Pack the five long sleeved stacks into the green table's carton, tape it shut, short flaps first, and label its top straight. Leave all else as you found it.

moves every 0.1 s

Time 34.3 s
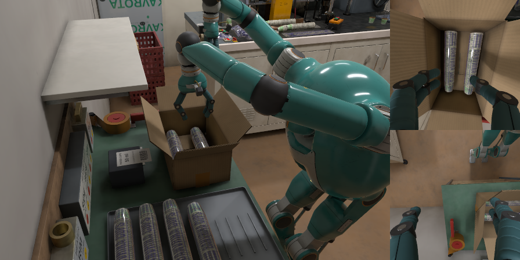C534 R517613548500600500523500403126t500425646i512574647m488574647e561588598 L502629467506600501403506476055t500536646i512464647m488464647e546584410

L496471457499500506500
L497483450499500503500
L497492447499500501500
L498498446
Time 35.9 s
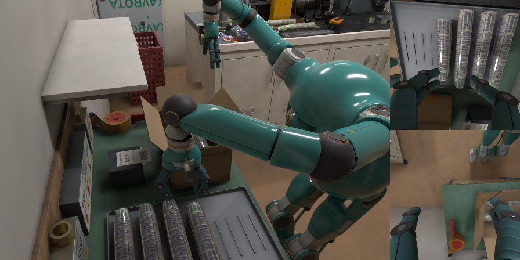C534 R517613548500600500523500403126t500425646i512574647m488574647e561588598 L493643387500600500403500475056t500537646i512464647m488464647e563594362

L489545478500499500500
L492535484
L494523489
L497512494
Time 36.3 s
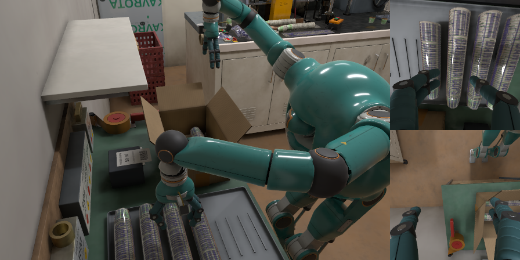C534 R517613548500600500523500403126t500425646i512574647m488574647e561588598 L489658379500600500403500474056t500537646i512464647m488464647e562602361

L499506498
L499502499
L499501499
hold
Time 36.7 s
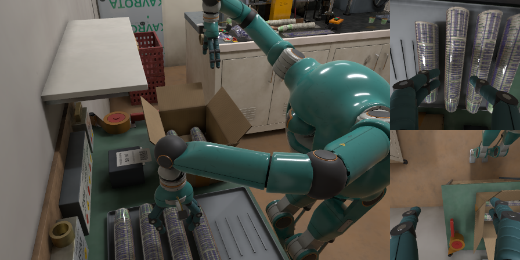C534 R517613548500600500523500403126t500425646i512574647m488574647e561588598 L488660379500600500403500474056t500537646i512464647m488464647e562603361

hold
hold
L500510503500501500500
L500520505
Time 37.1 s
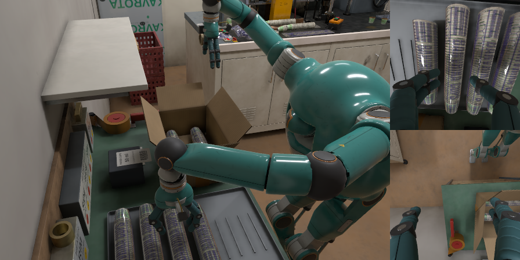C534 R517613548500600500523500403126t500425646i512574647m488574647e561588598 L489663379500600500403500475056t500537646i512464647m488464647e562604361

L500526504500501500500e498509500
L499526502e497508501
L500524501
L500520500
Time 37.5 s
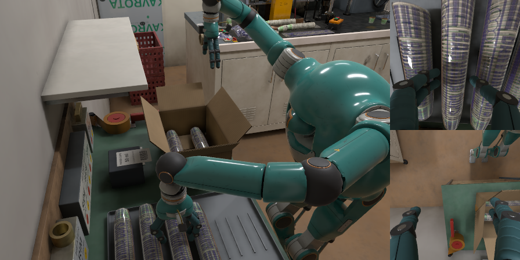C534 R517613548500600500523500403126t500425646i512574647m488574647e561588598 L488673380500600500403500476055t500536645i512464647m488464647e561608361

L500512500
Lt500502500
Lt500504500i500499500
hold
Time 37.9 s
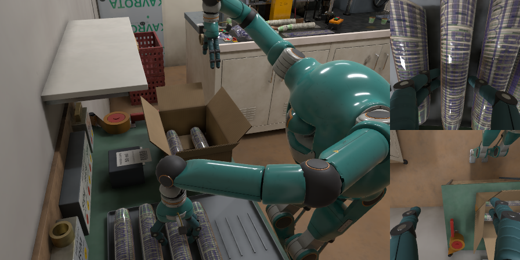C534 R517613548500600500523500403126t500425646i512574647m488574647e561588598 L488675380500600500403500476052t500534645i512465647m488465647e561609361

Lt500497501i500504500m500504500
Lt500496501i500505500m500505500
Li500501500m500505500
Lt500499500i500501500m500501500
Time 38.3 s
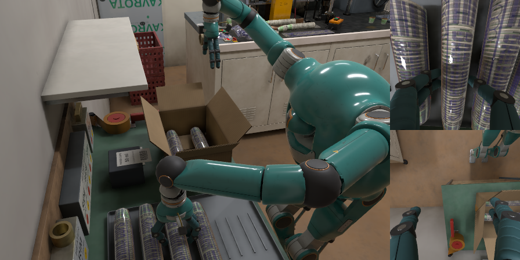C534 R517613548500600500523500403126t500425646i512574647m488574647e561588598 L488675380500600500403500476047t500532646i512468647m488468647e561609361

Lt500496498i500503499m500503499
Lt500492498i500506499m500506499
Lt500491498i500507499m500507499
hold
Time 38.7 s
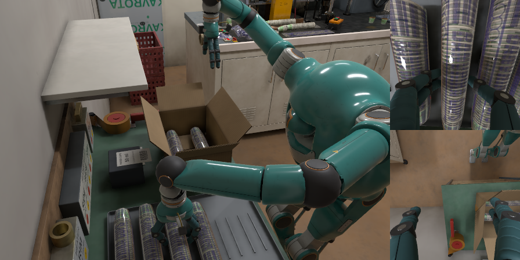C534 R517613548500600500523500403126t500425646i512574647m488574647e561588598 L488675380500600500403500476046t500531645i512468646m488468647e561609361

hold
L501489496
L502476493
L505463493
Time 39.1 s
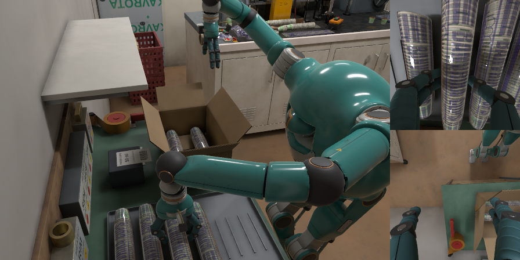C534 R517613548500600500523500403126t500425646i512574647m488574647e561588598 L489668378500600500403500476046t500531645i512468646m488468647e561607361

L509457495
L514452496
L518450498
L520449499
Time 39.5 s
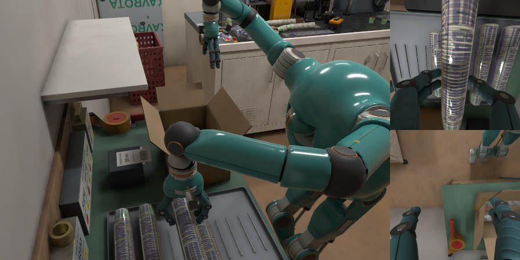C534 R517613548500600500523500403126t500425646i512574647m488574647e561588598 L495648377499600500403499476046t500531645i512468647m488468647e567598357

L520449500
L520449501
L519449503
L517453512e506477505
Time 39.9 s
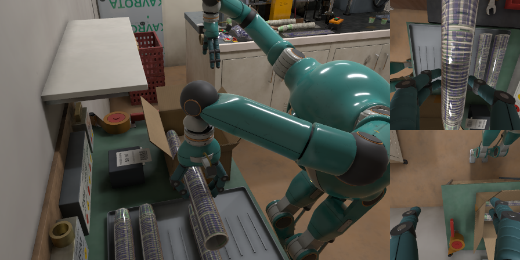C534 R517613548500600500523500403126t500425646i512574647m488574647e561588598 L504626378499600500403499476046t500531645i512468647m488468647e573588356

L514459524
L507473539
L500488549
L495498553
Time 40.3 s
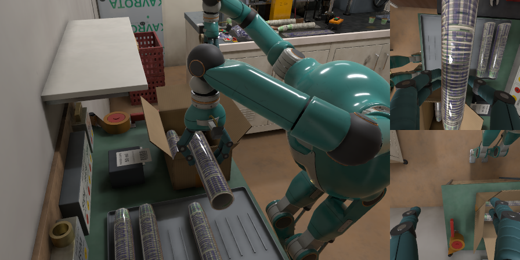C534 R517613548500600500523500403126t500425646i512574647m488574647e561588598 L506616395500600500403500476046t500531645i512468647m488468647e571582361

L494501555
L494502555500500500500
L494502555
L494501554e481494532
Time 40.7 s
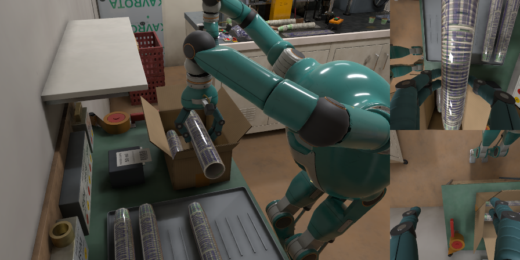C534 R517613548500600500523500403126t500425646i512574647m488574647e561588598 L504617419500600500403500476046t500531645i512468647m488468647e561580373

L494501554e483493534
L495502554
L495503554
L494502555
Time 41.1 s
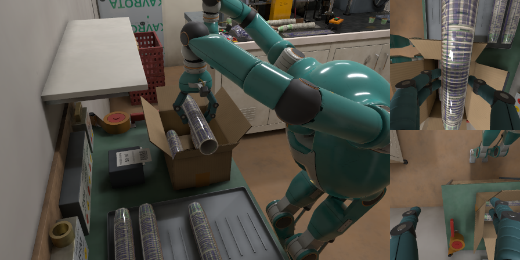C534 R517613548500600500523501403126t500425646i512574647m488574647e561588598 L502618443500600500403500476046t500531645i512468647m488468647e554578389

L494501555
L494502554
L495505552
L495516546
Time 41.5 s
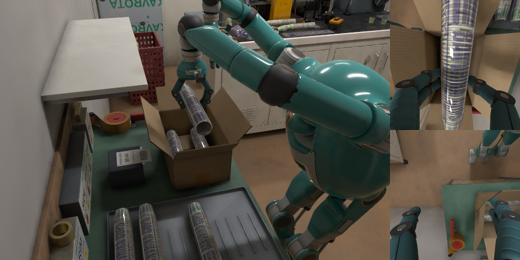C534 R517613548500600500523500403126t500425646i512574647m488574647e561588598 L500620466500600500403500476046t500531645i512468647m488468647e549579410

L495525537
L496526522
L498521510
L500514503
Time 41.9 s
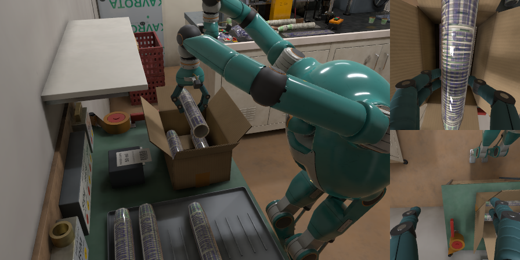C534 R517613548500600500523500403126t500425646i512574647m488574647e561588598 L498630474500600500403500476046t500531645i512468647m488468647e546584418

L500507501
L500503501
hold
hold
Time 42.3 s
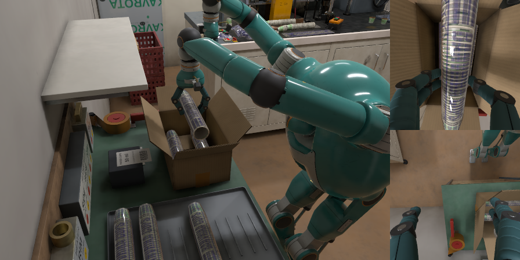C534 R517613548500600500523500403126t500425646i512574647m488574647e561588598 L498631475500600500403500476046t500531645i512468647m488468647e546585418

hold
L500513500
L500529500
L499543500
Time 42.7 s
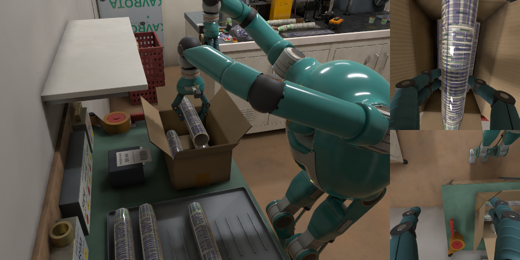C534 R517613548500600500523500403126t500425646i512574647m488574647e561588598 L498639475500600500403500476046t500531645i512468647m488468647e545587417

L499549501
L500551501
L501547501
L501537501
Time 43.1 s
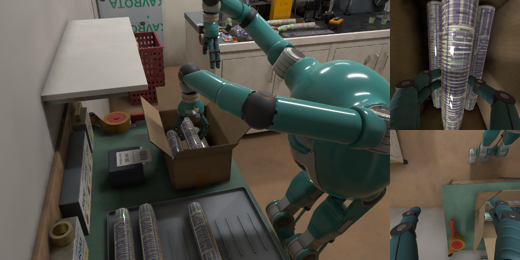C534 R517613548500600500523500403126t500425646i512574647m488574647e561588598 L498660475500600500403500476046t500531645i512468647m488468647e542598414

L500527500
L500519500
L500515500
L500508500
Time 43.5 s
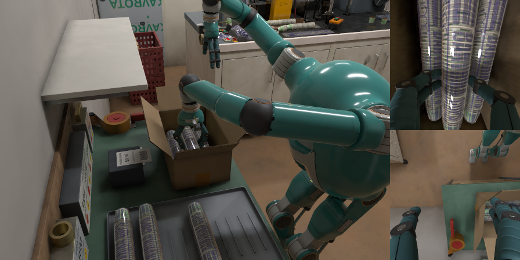C534 R517613548500600500523500403126t500425646i512574647m488574647e561588598 L498667475500600500403500476046t500532645i512469646m488469646e541603414

L500504500
hold
L501503500
Lt500493499i500504500m500504500
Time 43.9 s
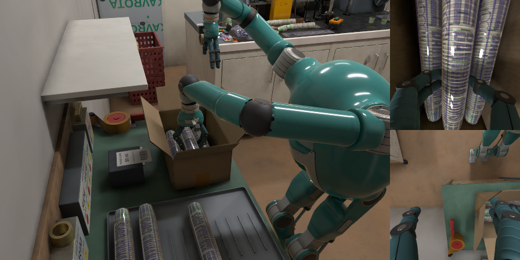C534 R517613548500600500523500403126t500425646i512574647m488574647e561588598 L498668475500600500403500476046t500532645i512470646m488469646e541603414

L501504500t500497500i500501500m500501500
L501506500t500501500i500499500m500499500
L501508500t500501500i500497500m500497500
L501509500t500502499i500495500m500495500
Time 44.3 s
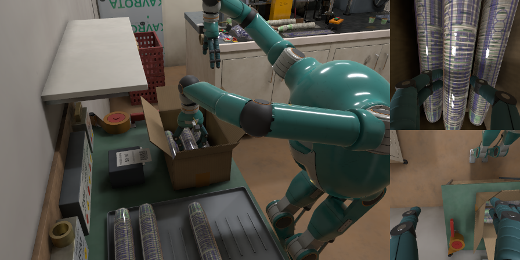C534 R517613548500600500523500403126t500425646i512574647m488574647e561588598 L498668475500600501403500476048t500536646i512471645m488471645e541603414

Lt500502500i500493501m500493501
hold
Lt500501500i500493502m500493502
Li500498500m500498500
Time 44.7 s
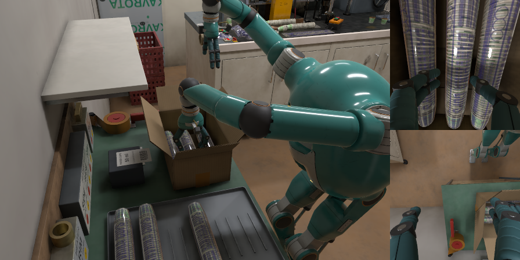C534 R517613548500600500523500403126t500425646i512574647m488574647e561588598 L498671475501600500403501476056t500537646i512464646m488464646e541604414

hold
hold
L500487500
L500474500
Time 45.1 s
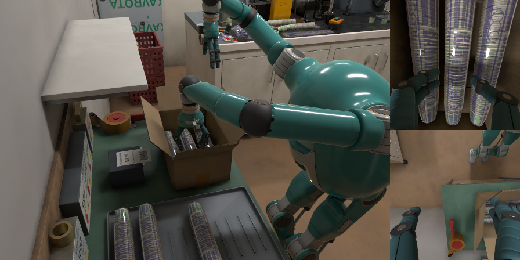C534 R517613548500600500523500403126t500425646i512574647m488574647e561588598 L498667475500600500403500476056t500537646i512464646m488464646e541603414

L500463499
L501458497
L502453495
L502449493
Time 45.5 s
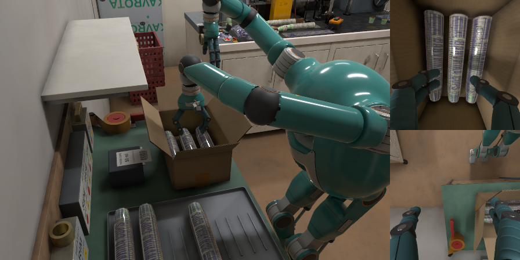C534 R517613548500600500523500403126t500425646i512574647m488574647e561588598 L499651474500600500403500476057t500537646i512464646m488464646e543594413

L502447490
L503448486
L502453477499500501500
L501461467
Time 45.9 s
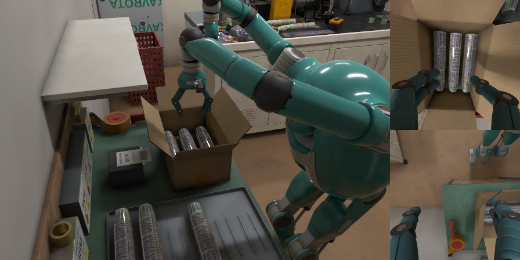C534 R517613548500600500523500403126t500425646i512574647m488574647e561588598 L500629468499600500403499476057t500537646i512464646m488464646e547583410

L501474456500500502500
L501486449499500502500e513490458
L500494446499500502500
L499499447499500503500
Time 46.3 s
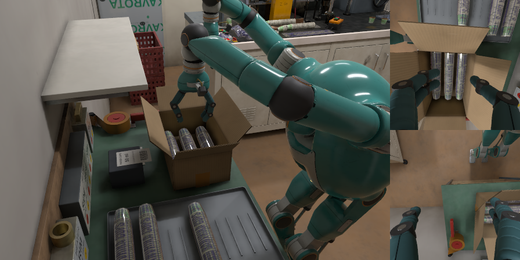C534 R517613548500600500523500403126t500425646i512574647m488574647e561588598 L500621444495600499403495476057t500537646i512464646m488464646e552579393

L499502446499500503500
L499502446499500502500
L499501446499500502500
L499502446499500503500
